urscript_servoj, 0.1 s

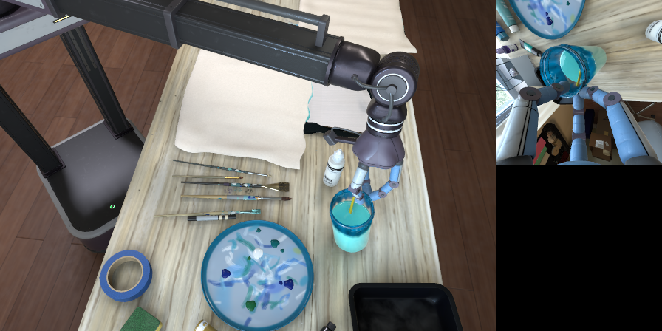R joints -27 272 272 -17 -82 -64, 989 403 215, 26 -19 -95, -1 98 -20, 12, tips 0 -25 146, 5 6 146, -9 4 147. Torso joints 718. Camera 1132 1 862, -45 32 -83, 61 79 -2
servoj([-0.4745, 0.272, 0.272, -0.2946, -1.4278, -1.1096])
rq_move(233)
set_thumb([0.000, -0.025, 0.146])
set_index([0.005, 0.006, 0.146])
set_middle([-0.009, 0.004, 0.147])
set_torso([0.718])

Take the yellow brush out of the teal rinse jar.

servoj([-0.4806, 0.276, 0.276, -0.3189, -1.4712, -1.1538])
rq_move(235)
set_index([0.005, 0.005, 0.146])
set_middle([-0.008, 0.004, 0.147])
